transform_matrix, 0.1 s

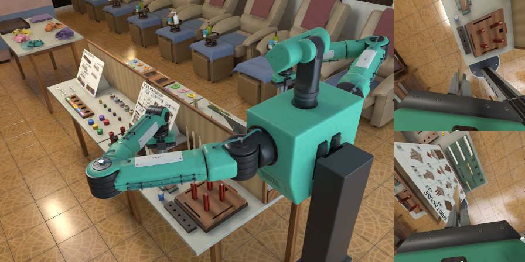R 456 -361 1315, 1 0 -100, -29 -96 0, 6. L 469 310 1272, -1 1 -100, -51 -86 0, 6. Base. Camera -539 798 2166, 69 -45 -57, -58 -81 -7
right matrix: 0.956 -0.294 0.006 0.456 -0.294 -0.956 0.002 -0.361 0.006 -0.003 -1.000 1.315; gripper: 0.006
left matrix: 0.862 -0.506 -0.012 0.469 -0.506 -0.862 0.005 0.310 -0.013 0.002 -1.000 1.272; gripper: 0.006
base: 0.000 0.000 0.000

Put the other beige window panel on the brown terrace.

right matrix: 0.956 -0.294 0.007 0.456 -0.294 -0.956 0.002 -0.362 0.006 -0.004 -1.000 1.315; gripper: 0.000
left matrix: 0.773 -0.635 -0.004 0.483 -0.635 -0.773 -0.002 0.273 -0.002 0.004 -1.000 1.246; gripper: 0.000
